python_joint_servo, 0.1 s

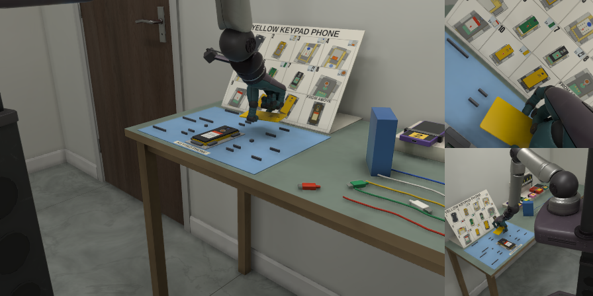R joints 38 80 7 90 -23 -27 -4, 525 -229 36, 3 -1 -100, 98 -19 3, 28, tips 16 18 107, 16 77 108, 7 44 64, -10 42 57, -22 41 52. Torso joints 821. Base. Camera -418 -607 366, 82 43 -37, 46 -89 -2
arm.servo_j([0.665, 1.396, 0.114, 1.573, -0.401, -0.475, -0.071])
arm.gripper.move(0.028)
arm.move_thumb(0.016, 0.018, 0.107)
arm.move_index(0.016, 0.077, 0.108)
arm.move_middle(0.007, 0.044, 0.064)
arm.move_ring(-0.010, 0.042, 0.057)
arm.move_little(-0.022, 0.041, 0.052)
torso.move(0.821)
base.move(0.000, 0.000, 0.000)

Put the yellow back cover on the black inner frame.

arm.servo_j([0.873, 1.425, 0.282, 1.567, -0.942, -0.355, -0.043])
arm.gripper.move(0.013)
arm.move_thumb(0.016, 0.021, 0.106)
arm.move_index(0.017, 0.073, 0.106)
arm.move_ring(-0.011, 0.042, 0.057)
arm.move_little(-0.021, 0.041, 0.052)
